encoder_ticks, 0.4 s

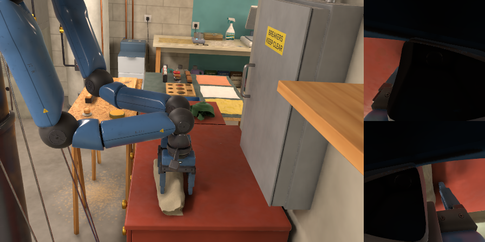R joints -10 8 91 0 -99 -80, 478 -149 942, 0 -1 -100, 100 0 0, 73. L joints -33 19 76 0 -95 -57, 474 -41 942, 0 1 -100, -100 0 0, 81. Torso joints 844. Base. Camera 417 -979 1530, 7 91 -40, 100 -5 6
1937,2134,3086,2043,921,1134,73,1670,2260,2913,2045,969,1404,81,844,0,0,2048

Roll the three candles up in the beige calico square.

1939,2133,3083,2046,928,1133,73,1669,2260,2908,2045,975,1404,81,844,0,0,2048
